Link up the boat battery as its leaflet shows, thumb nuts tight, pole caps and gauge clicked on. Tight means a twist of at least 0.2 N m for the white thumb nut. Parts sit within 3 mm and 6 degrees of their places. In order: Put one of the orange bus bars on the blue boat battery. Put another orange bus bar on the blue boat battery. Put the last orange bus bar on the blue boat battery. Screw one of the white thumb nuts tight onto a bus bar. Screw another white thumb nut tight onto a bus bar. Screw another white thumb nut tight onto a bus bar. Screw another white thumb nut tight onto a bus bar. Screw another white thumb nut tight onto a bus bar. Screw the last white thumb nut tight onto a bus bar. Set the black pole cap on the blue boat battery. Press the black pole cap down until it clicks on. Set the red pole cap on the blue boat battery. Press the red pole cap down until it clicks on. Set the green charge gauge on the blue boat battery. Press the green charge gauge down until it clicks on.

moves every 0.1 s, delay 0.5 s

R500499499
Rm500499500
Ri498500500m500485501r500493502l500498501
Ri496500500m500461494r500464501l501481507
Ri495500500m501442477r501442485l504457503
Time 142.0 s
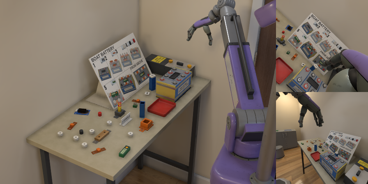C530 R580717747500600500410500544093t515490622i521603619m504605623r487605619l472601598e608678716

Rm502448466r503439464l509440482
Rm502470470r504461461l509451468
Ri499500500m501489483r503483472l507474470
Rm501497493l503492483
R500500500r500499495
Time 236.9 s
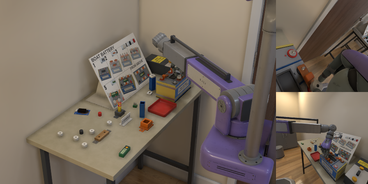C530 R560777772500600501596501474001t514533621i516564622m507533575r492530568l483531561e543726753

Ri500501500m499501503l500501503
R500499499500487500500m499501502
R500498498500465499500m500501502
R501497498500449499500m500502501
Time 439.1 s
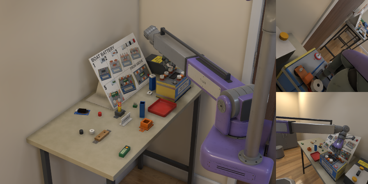C530 R549777793500600500597500475010t514527622i515569623m507533575r492529568l483531559e532727772

R501498499501445500500m500501503r499501503l500500505
R501498499502445500500r500501503l500501506
R501499499502444501500m500501502r500501503l500501502
R501499500501444501500m500500503r500500502l500501502
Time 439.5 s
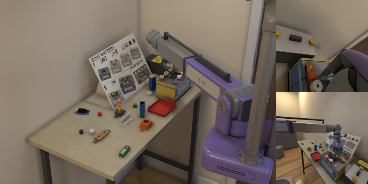C530 R549777793500600499587500550012t515526622i515570623m507535581r492530571l483531563e540726751

R501498500501444501500l500501502
R501498500501444501500
R501499500500445501500
R501499500499444501500
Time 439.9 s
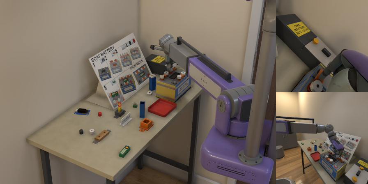C530 R549776793501600500522500598013t515526622i515570623m507536584r491531576l482531569e558726741

R500499500499444501500
R500499500499444501500
R500499500499445501500
R500499500499444501500t500501500i500498500
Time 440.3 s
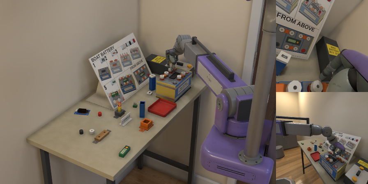C530 R549776793501600501443500582013t515526622i515570623m507536587r491531578l482532570e576726749

R500500500499444500500t500505500i500495499
R500502499499447500500i500495499
R500501499498462500500t500504500i500496499
R500500499498481500500t500499500i500501500
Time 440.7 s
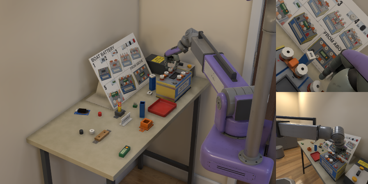C530 R550777793501600501401501513013t515526622i515570623m507536587r491531578l482532570e581726770

R500500499499491499500t499502499i500502500m500500499
R500499499500499499500t500508498i501497500m500499497r500499497l501500498
R500499500500520500500t500513496i501491498m500498496r500499496l502499496
R500499499500542501500t500508497i501495499m500498496r500499496
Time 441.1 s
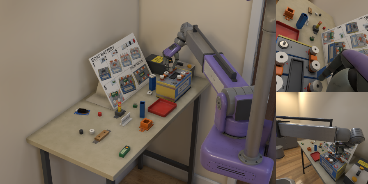C530 R549777793500600501421500439007t516529622i515565622m507536587r491531578l482532570e573727788

R500500498500554501500t500509497i500494499m500498496r500499496l502499496
R500500499500557501500t501504499i500498500m500498496r500499496l501499496
R500499499501556501500t502505499m500499496r500499496
R499500499501556500500m500499497r500499496l500500498
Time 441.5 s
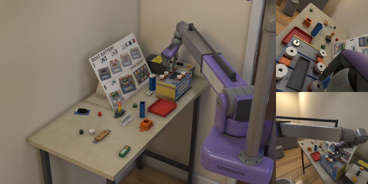C530 R550777793501600500425501434005t516530621i516566622m507536585r491531577l482532569e574727788

R499500499501556500500t502507499i500496500m500500498
R499499499502557500500m500501498r500500497
R499499499502557500500t503507498l500500501
R499500500501557500500t503506498
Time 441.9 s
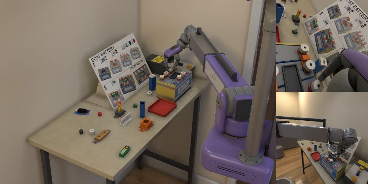C530 R550777793500600499400500507003t514531621i516565622m507533580r492530573l483531564e582727767

R499500500501556499500t503509498i501493499
R499500500501556499500
R499500499501557499500
R500500499501557498500
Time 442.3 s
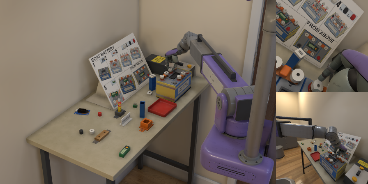C530 R550777793499600500439500579003t514532622i515565623m507533577r492529570l483531562e574727747

R500500500500557498500
R499500500499557499500
R499501500499557499500
R500501500499557499500
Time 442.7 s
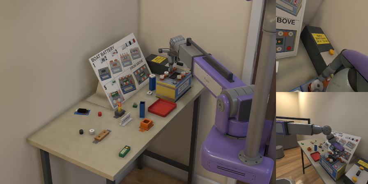C530 R550777793499600500519500598003t515532622i516565623m507534577r492529570l483531562e555727741

R500501500499557499500
R500501500499554500500t502506498i501495499m500500501r500500499
R500500500498535500500t501502500i500498500m500500501
R500498499t499500500i500501500m500500499r499500500l500500499
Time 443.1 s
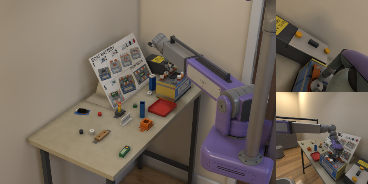C530 R549777793499600501586500551002t515533622i516565623m507534577r492529570l483531562e537727755

Rt500499500m500500499r499500500l500500499
R500499499i500501500r500500499l500500501
Rt500499500r501500500l500500501
Rt500497500i499503500
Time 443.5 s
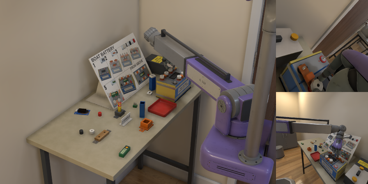C530 R549777793500600502597501474003t515532622i516565623m507534577r492529570l483531562e533727774

Rt500496500i499505500
R501498499500488499500
R501497499500466499500t500497500i500501500m500501503r499501503l500501504
R501497499500450500500r499501506l500501506
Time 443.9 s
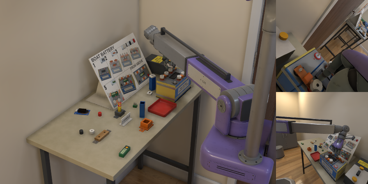C530 R549777793500600500595500470005t515531622i516567623m507534577r492529570l482530562e532727775

R501498499501445500500m500501503r499501503l500501502
R501498499501444500500m500501503r500501503l500501502
R500498498501445500500m500501503r500501503l500501502
R501498499501445500500m500501503
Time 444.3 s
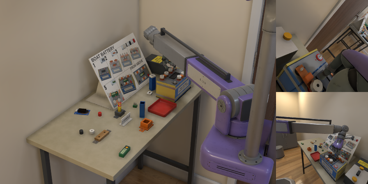C530 R550777793500600499600499493011t515527622i515571623m507534577r492530571l482531563e532726769

R501499499501445500500m500501503l500501504
R501499500501444501500m499501505
R501499500501445501500
R501498499501445501500
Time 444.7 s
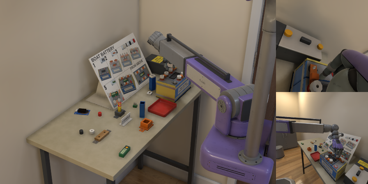C530 R550777793501600499573500568012t515526622i515570623m507535581r491531576l482532567e542726749

R500498499501444502500
R500498500500444502500
R501499500500444501500
R501499500500445501500
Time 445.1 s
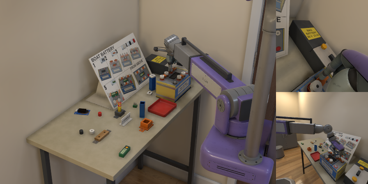C530 R550777793501600500499500600013t515526622i515570623m506536586r491531578l482533570e561726742

R501499500499445501500
R500499500499445501500
R500499500499444501500
R500500500499444500500t500504500i500496500
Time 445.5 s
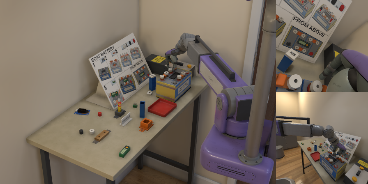C530 R550777793501600501425500566013t515526622i515570623m506537587r491531578l482533570e578726752

R500501500499445500500t500505500i500495500
R500501499498454500500t500505500i500495500
R500500499498474500500t500504500i501495500
R500500499499488499500t500504498i501495499m500499499r500500499l501500500
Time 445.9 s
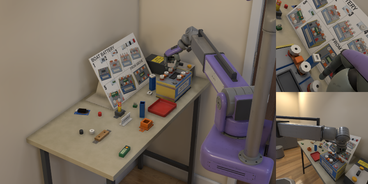C530 R550777793500600501401500490013t515526622i515570623m506537587r491531578l481533570e581726774

R500500499500495499500t500507497i501493499m501498496r500499496l501499497
R500500500500510500500l501499496
R500500500499534500500t500508498i501493499m501498496r500499496
R500500499499550501500m500499496r500499496l501499497
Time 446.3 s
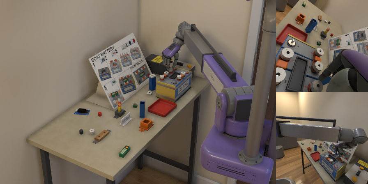C530 R550777793500600500425500433007t516530622i515565623m506537587r491531578l481533570e573727789

R500500499500556501500m500499496r500499496l501500497
R500500500501557500500t500507498r500499496
R500500500501557500500m500500497r500500497
R500500499502557501500
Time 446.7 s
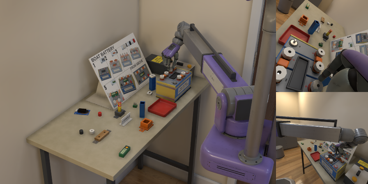C530 R550777793501600500415500448004t516531621i516564623m507535583r492531575l482532567e576727786

R500500499502557501500
R500500500501556500500
R501500500501557500500
R501500500502557499500t502507498r500500498
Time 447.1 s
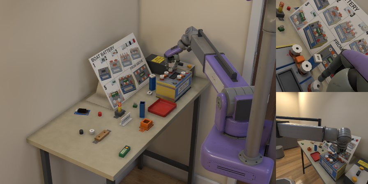C530 R550777793500600499404500529004t515531622i516564622m507534579r492530571l482531563e581727764

R501500499501557499500
R500500499501557499500
R500500499501557499500
R500500499500556499500
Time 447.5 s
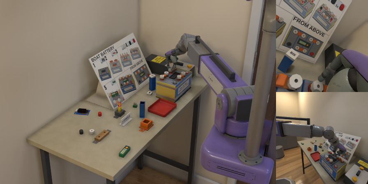C530 R550777793499600500459500591003t515531621i516564623m507534578r492530571l482531563e571727745

R500500499500556499500
R500501499500558499500
R500501499499557499500
R500501500499557499500
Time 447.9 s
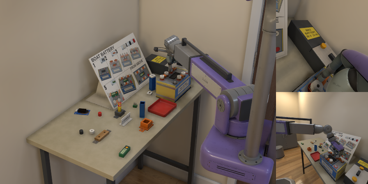C530 R550777793499600501541500591003t516531621i516564623m507534578r492530570l482531563e552727742

R500501500499557500500
R500500499499544500500t501503499i500497499r500500499
R500499499498521500500t501500500i500501500r500500501
Rt501499500r499500500
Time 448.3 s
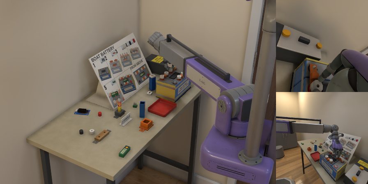C530 R550777793500600501596500529003t516531621i516564622m507534578r492530570l482531563e536727758

R500499499t501498500r500500499
R500499499500500500500t501498500i500501500r500500499
Rt501498500i500502500
Rt500496500i499505500
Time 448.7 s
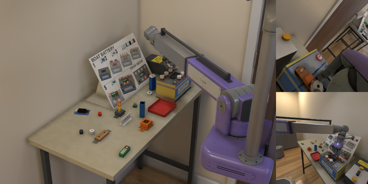C530 R550777793500600501595500470003t515532621i516564623m507534578r492530570l482531563e533727774

R500499499500493500500t500497500
R500498499500474500500m500500502r500500502l500500502
R501497499500456500500m500501503r500501503l500500504
R501497498500448499500t500499501r499500504l500500504
R500498498501448499500m500501503r499501503l500500504
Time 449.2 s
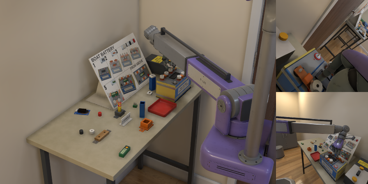C530 R550777793500600500595500470007t516529621i516567623m507534578r492530571l482531563e532727775

R500499499501448500500m500501506r499501503l500501504
R501499499501447501500r500501503l500501502
R501498499501447501500l500501502
R501498499501448500500m499501502l500501502
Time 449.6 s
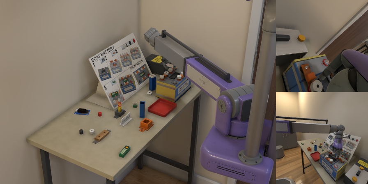C530 R550777793501600499597500524011t515526621i515570623m507535580r492530574l482531566e535726760

R501498500501448500500
R501499500501447501500
R501499500501448502500
R501499500501447502500
